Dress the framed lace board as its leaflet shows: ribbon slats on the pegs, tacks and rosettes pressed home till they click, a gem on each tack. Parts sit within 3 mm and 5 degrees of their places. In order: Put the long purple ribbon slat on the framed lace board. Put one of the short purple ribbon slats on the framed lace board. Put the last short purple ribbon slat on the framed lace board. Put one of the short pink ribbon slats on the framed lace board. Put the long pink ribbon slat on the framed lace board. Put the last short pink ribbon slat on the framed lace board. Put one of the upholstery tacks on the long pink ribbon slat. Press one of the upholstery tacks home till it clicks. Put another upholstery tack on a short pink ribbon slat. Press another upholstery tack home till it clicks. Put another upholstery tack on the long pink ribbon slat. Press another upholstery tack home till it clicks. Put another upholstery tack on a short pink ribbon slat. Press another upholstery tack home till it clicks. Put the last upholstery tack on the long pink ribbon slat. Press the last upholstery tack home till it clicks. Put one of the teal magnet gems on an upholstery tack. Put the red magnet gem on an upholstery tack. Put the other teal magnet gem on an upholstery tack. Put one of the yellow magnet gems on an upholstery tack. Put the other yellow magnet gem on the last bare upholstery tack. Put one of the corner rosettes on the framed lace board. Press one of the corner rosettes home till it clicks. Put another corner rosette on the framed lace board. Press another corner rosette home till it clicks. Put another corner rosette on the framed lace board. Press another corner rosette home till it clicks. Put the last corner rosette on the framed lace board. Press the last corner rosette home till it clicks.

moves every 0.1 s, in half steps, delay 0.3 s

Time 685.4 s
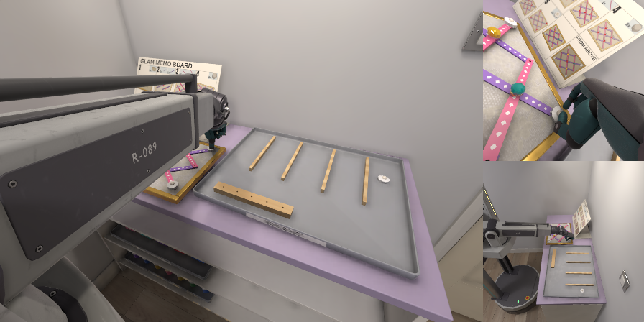C536 R474606418500600500490500600000t518537603i519558603m507532576r492528569l483530560e476549367

R610502469500526500500t498490501i498511501m500501503r500501503l500501502
R610502469499526498500t499494500m500501503r500501503l500501502
R611500467499524498500t500497500m500503505r499501503l500501505
R611500467499524498500
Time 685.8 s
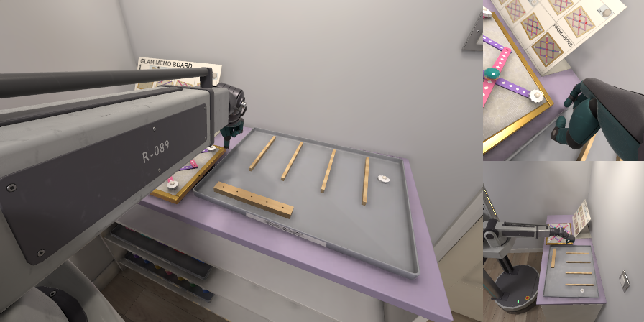C536 R490602413499600500504500600008t517527604i518567605m507533580r492530574l482531565e487546362

R611500467500526500500
R609500467499526498500
R612500468499526498500
R612500468499526498500
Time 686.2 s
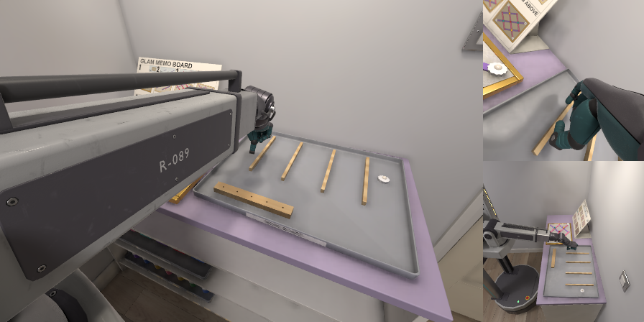C536 R513602407499600500521500598019t517522605i517575605m507536585r491531578l482532569e501546356

R612502468499524498500
R609502467499524498500
R609500467499526498500
R609500467499526498500
